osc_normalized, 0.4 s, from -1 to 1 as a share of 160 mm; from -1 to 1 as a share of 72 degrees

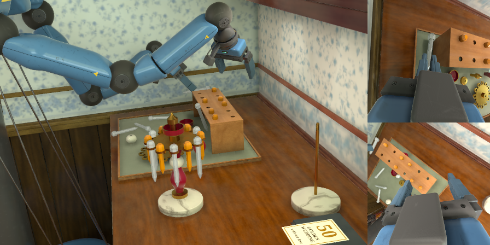R 754 -121 285, 27 48 -84, 79 -60 -9, 94. L 631 306 114, 63 -21 -74, -1 -97 26, 11. Base. Camera 549 -1441 637, 2 93 -36, 100 -5 -8

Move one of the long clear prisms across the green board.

[0.000, 0.000, 0.000, 0.000, 0.000, 0.000, -1.00, -0.475, -0.075, 0.047, -0.002, 0.006, 0.165, 1.00, 0.000, 0.000, 0.000]
